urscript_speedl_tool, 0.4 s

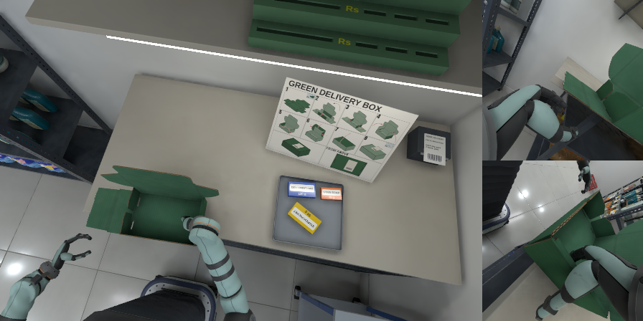R -135 986 124, 30 93 21, -94 25 24, 81, tips 13 -11 103, 18 91 103, 4 90 105. L -532 1022 53, 95 20 23, 27 -18 -95, 38, tips 13 -14 104, 18 -65 105, 4 -65 105. Base. Camera 1861, 1 94 34, 100 -1 0

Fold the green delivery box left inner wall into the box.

speedl(in_tool([-0.001, 0.000, -0.001, -0.02, -0.02, -0.04]), a=5) # right
rq_move(0) # right
set_thumb([0.000, 0.000, 0.000]) # right
set_index([0.000, 0.000, 0.000]) # right
set_middle([0.000, 0.000, 0.000]) # right
speedl(in_tool([0.017, -0.082, 0.044, 0.00, 0.07, -0.02]), a=5) # left
rq_move(133) # left
set_thumb([0.000, 0.000, 0.000]) # left
set_index([0.000, 0.000, 0.000]) # left
set_middle([0.000, 0.000, 0.000]) # left
set_base([0.000, 0.000, 0.000])
